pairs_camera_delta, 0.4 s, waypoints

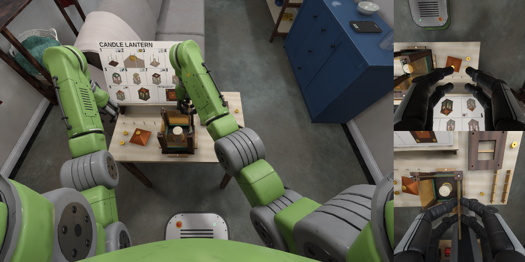R -31 -90 722, 0 49 87, 100 1 -1, 0, tips 18 -8 146, 18 7 146, -18 7 146, -18 -8 146. L -349 -57 682, 0 50 87, -100 -4 2, 21, tips 18 19 147, 18 -18 146, -18 -19 147, -18 19 147. Base. Camera 1659, 0 -50 -87

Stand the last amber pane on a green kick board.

R: position x=+0 y=+30 z=+49 grip=+1 thumb thumb_x=+0 thumb_y=+13 thumb_z=-7 index index_x=+0 index_y=-19 index_z=-10 middle middle_x=+0 middle_y=-18 middle_z=-9 ring ring_x=+0 ring_y=+18 ring_z=-9 | L: position x=+0 y=+0 z=+0 rotation rx=+0.0 ry=-0.1 rz=+0.0 grip=+1 thumb thumb_x=+0 thumb_y=+0 thumb_z=-1 index index_x=+0 index_y=+0 index_z=+0 middle middle_x=+0 middle_y=+0 middle_z=+0 ring ring_x=+0 ring_y=+0 ring_z=+1 | base forward=+0 left=+0 turn_left=+0.0
